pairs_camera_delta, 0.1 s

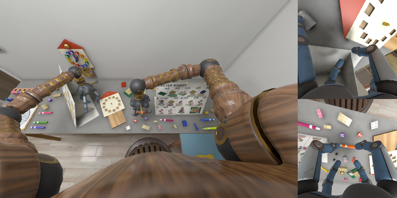R -59 74 760, 0 49 87, -83 -48 27, 72, tips 0 -46 179, 46 0 179, 0 46 178, -46 0 179. L -508 18 896, 5 74 67, 99 -14 8, 44, tips 0 32 179, 145 0 158, 0 -32 179, -146 0 157. Base. Camera 855, 0 -49 -87

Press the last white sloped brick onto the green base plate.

R: position x=+0 y=+0 z=+0 grip=+1 thumb thumb_x=+0 thumb_y=+0 thumb_z=+0 index index_x=+0 index_y=+0 index_z=+0 middle middle_x=-1 middle_y=+0 middle_z=+0 ring ring_x=+0 ring_y=+0 ring_z=+0 | L: position x=+0 y=-5 z=-9 rotation rx=-0.9 ry=-0.1 rz=-0.3 grip=+1 thumb thumb_x=+0 thumb_y=+0 thumb_z=+0 index index_x=-2 index_y=-1 index_z=+2 middle middle_x=+0 middle_y=+0 middle_z=+0 ring ring_x=+0 ring_y=+0 ring_z=+0 | base forward=+0 left=+0 turn_left=+0.0
